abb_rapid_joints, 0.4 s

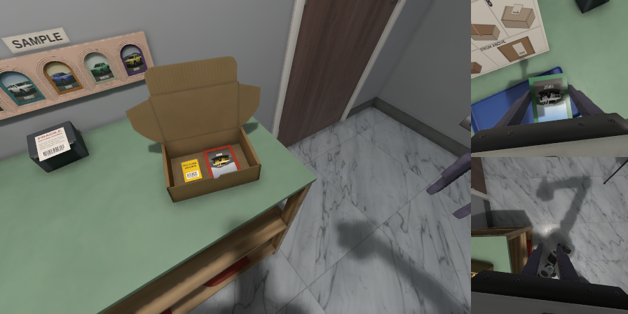R joints 73 87 -54 129 -79 106 -66, 307 -368 968, 0 -2 -100, -94 -34 1, 36. L joints 83 128 -91 112 91 -68 2, 217 622 878, 24 9 -97, 32 -95 0, 94. Torso joints 319. Base. Head -2 50. Camera 147 -3 1283, 64 -2 -77, -4 -100 0
T_ROB_R: MoveAbsJ [72.7,86.5,-53.9,129.4,-79.4,106.0,-66.1], vmax, fine, tool0;
T_ROB_R: g_MoveTo 35.9;
T_ROB_L: MoveAbsJ [83.4,128.4,-90.6,112.2,90.8,-68.2,2.2], vmax, fine, tool0;
T_ROB_L: g_MoveTo 94.4;
Set_torso [318.8];
Set_base [0.0,0.0,0.0];
Set_head [-2.1,50.1];

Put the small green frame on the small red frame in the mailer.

T_ROB_R: MoveAbsJ [72.4,86.7,-54.1,129.5,-79.7,105.6,-66.3], vmax, fine, tool0;
T_ROB_L: MoveAbsJ [82.6,120.2,-89.0,124.6,84.0,-69.7,23.5], vmax, fine, tool0;
T_ROB_L: g_MoveTo 89.6;
Set_torso [320.9];
Set_base [-0.2,0.0,0.0];
